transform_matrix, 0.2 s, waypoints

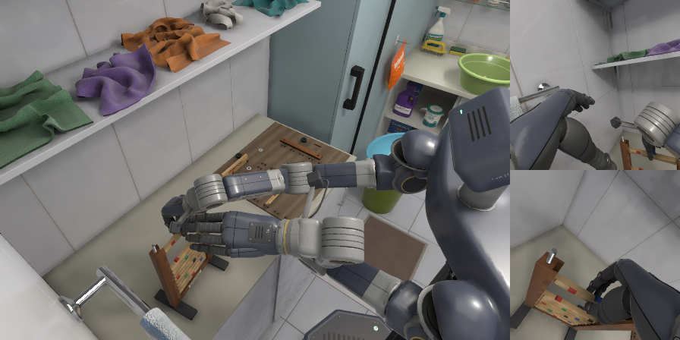R 682 -8 1080, 1 3 -100, 95 -33 0, 10, tips 15 32 125, 24 57 126, 6 57 125, -10 43 56, -22 42 51. L 511 125 1321, 62 -34 -71, -78 -34 -52, 96, tips 15 12 123, 21 -106 124, 4 -106 125, -13 -107 122, -28 -104 102. Base. Camera 379 486 1852, 13 -70 -70, -98 -18 0
right matrix: 0.326 0.945 0.011 0.682 0.945 -0.326 0.025 -0.008 0.027 0.002 -1.000 1.080; gripper: 0.010; thumb: 0.015 0.032 0.125; index: 0.024 0.057 0.126; middle: 0.006 0.057 0.125; ring: -0.010 0.043 0.056; little: -0.022 0.042 0.051
left matrix: 0.071 -0.784 0.616 0.511 -0.877 -0.344 -0.336 0.125 0.475 -0.516 -0.713 1.321; gripper: 0.096; thumb: 0.015 0.012 0.123; index: 0.021 -0.106 0.124; middle: 0.004 -0.106 0.125; ring: -0.013 -0.107 0.122; little: -0.028 -0.104 0.102
base: 0.000 0.000 0.000

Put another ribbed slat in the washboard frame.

right matrix: 0.326 0.945 0.019 0.682 0.944 -0.326 0.054 -0.008 0.058 0.000 -0.998 1.012; gripper: 0.000; thumb: 0.017 0.046 0.121; index: 0.023 0.048 0.124; middle: 0.006 0.053 0.123; ring: -0.011 0.043 0.055
left matrix: 0.073 -0.784 0.616 0.511 -0.879 -0.342 -0.332 0.125 0.471 -0.518 -0.714 1.321
